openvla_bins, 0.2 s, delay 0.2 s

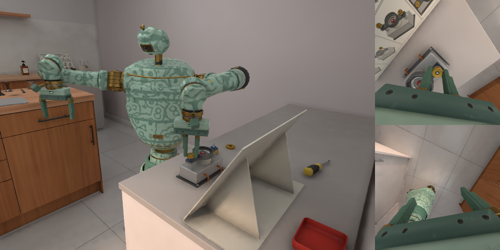R -556 -41 989, -3 95 32, -99 -6 9, 110. L 11 95 775, -3 95 32, -99 -8 14, 25. Base. Camera 447, 2 -95 -32

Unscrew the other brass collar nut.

128 128 128 128 128 128 255 128 128 128 130 46 100 0 128 128 128
